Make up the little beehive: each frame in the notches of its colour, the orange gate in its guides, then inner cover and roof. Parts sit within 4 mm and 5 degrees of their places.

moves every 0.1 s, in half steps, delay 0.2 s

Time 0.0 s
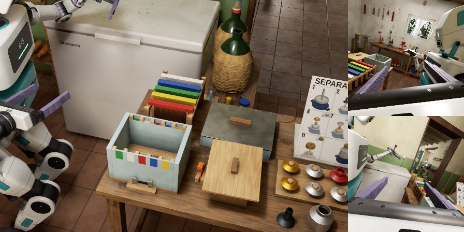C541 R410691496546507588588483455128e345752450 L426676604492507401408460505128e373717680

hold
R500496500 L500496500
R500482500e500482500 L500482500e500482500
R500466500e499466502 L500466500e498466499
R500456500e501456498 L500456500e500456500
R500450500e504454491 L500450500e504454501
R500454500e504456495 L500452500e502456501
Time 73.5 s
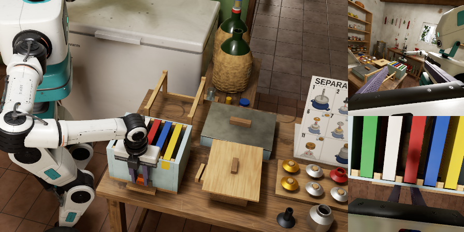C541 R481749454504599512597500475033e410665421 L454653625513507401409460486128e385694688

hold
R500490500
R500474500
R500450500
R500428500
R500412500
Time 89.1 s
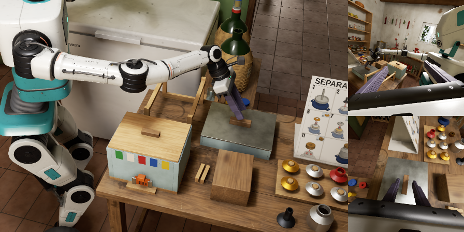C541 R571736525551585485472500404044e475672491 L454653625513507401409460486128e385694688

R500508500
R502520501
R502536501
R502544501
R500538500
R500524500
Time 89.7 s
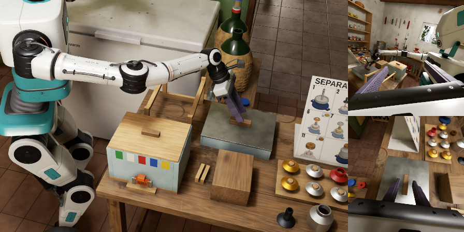C541 R571740525551585485472500404044e475674492 L454653625513507401409460486128e385694688

R500514500
hold
hold
R500498500500500500460
R500498500500500500460
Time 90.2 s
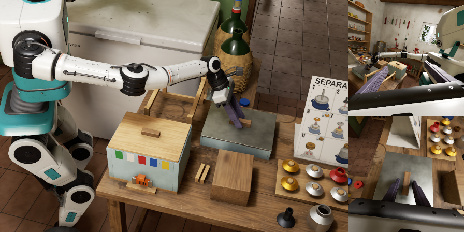C541 R571746525551585485472500404044e475677494 L454653625513507401409460486128e385694688

R500500500500500500460
R500500500
R500500500500500500477
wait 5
R500488500
R500474500
R502444501
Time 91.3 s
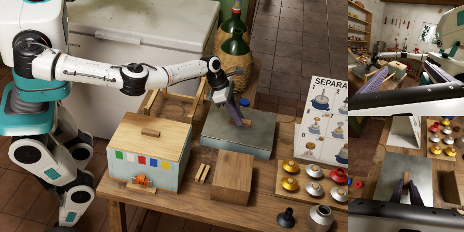C541 R571746525551585485472500404021e475677494 L454653625513507401409460486128e385694688

R500420500
R500402500
R498396499
R494398498
R485406489
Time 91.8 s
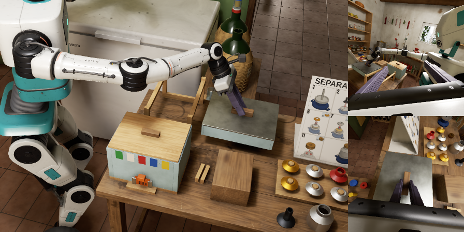C541 R571730525551585485472500404021e476670491 L454653625513507401409460486128e385694688

R463422476
R438438463
R422454451
R414468448e466484404
R410478447499500502500e457490405
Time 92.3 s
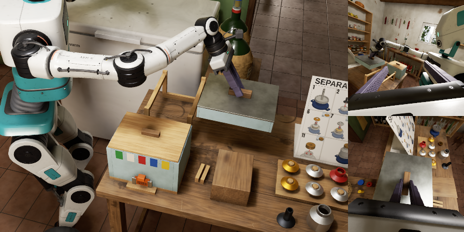C541 R563707520551585485472500404021e474659479 L454653625513507401409460486128e385694688

R407486445499498502500e456498414
R409486444e449500417
R409488444e446500424
R407488445e441500428
R407488445e438504433
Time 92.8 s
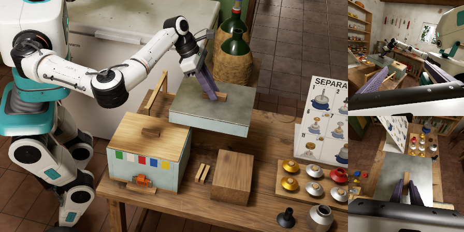C541 R539701505552584486474500404021e462657454 L454653625513507401409460486128e385694688

R408488446e432502436
R411490446
R419490451499498502500
R429490458
R449492471
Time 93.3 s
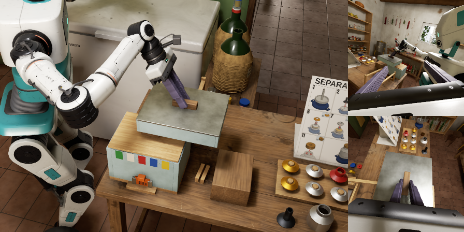C541 R516698491552585486474500404021e443658435 L454653625513507401409460486128e385694688

R470496483
R487498493
hold
R500498500
hold
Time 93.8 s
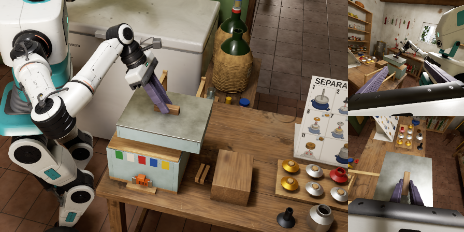C541 R502696483551585486474500403021e433659428 L454653625513507401409460486128e385694688

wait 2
B495500500
B483500499
R496496499501500498500 B472500499
R493494500 B468500499
B476500500
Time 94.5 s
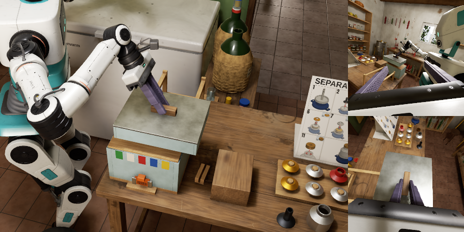C541 R497697482551585486474499403021e430659428 L450653624512507401410460486128e383694687

hold
hold
hold
hold
hold
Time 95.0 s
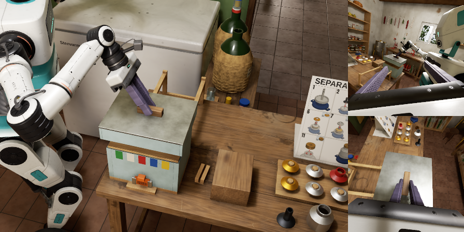C541 R489697480551585486474500403021e419659426 L442653622513507401410460486128e373694686

hold
hold
hold
R499508502
R499520502
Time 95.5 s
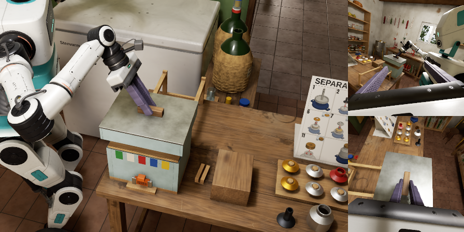C541 R489696480551585486474500403021e420659426 L442653622513507401409460486128e373694686

R497534500501500498500
R499542502
R498538499
R500530500
R499524502
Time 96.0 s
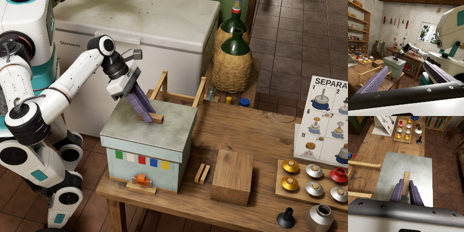C541 R489704480552584487474501403021e418661425 L442653622513507401409460486128e373694686

R497522500
R497520500
R500516500
R500508500
hold
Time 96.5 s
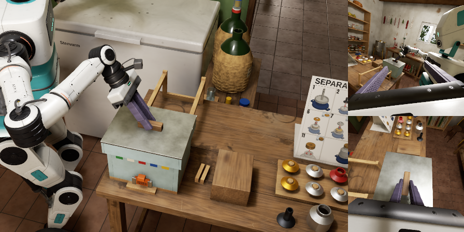C541 R489712480552585487474501403021e417663424 L442653622513507401409460486128e373694686

hold
R500500500501500498513
hold
hold
hold
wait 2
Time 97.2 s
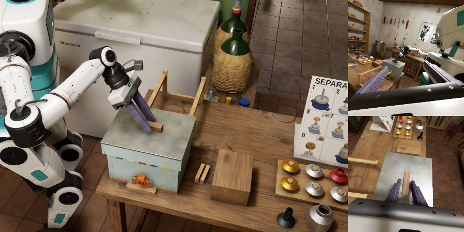C541 R489713480552585487474501403034e417663424 L442653622513507401409460486128e373694686

R500498500
R500488500
R498472499
R497454490
R493440475
R486446448
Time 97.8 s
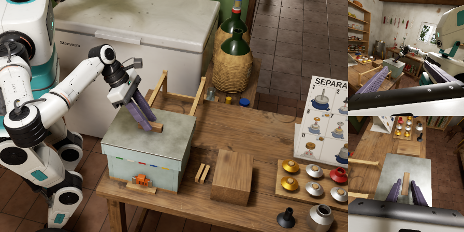C541 R489710480552584487474501403034e417663424 L442653622513507401409460486128e373694686

R479458420
R475464405
R473468401
R475472408
R479476420e442516498
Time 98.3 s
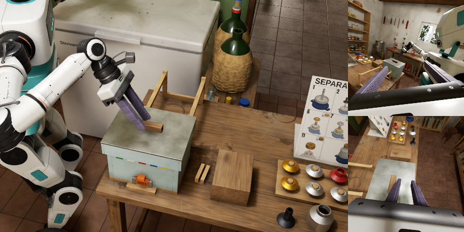C541 R484696463552584487474502403034e401663419 L442653622513507401409460486128e373694686

R485482442e466514500
R491490464e482506502
R496496485e494502501
hold
hold
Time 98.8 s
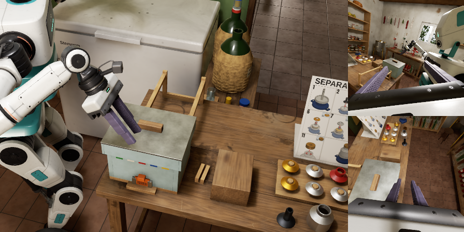C541 R480691445552584488474502403034e386666418 L442653622513507401409460486128e373694686

hold
R500500500
hold
hold
hold
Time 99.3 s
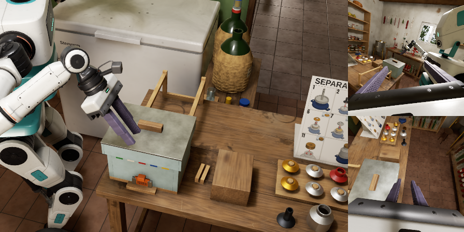C541 R479691444552584487474501403034e386666418 L442653622513507401409460486128e373694686

hold
hold
hold
hold
hold
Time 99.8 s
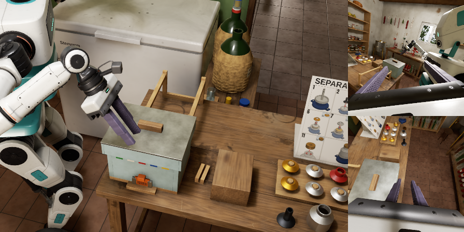C541 R479691444552584487474501403034e386666418 L442653622513507401409460486128e373694686

done
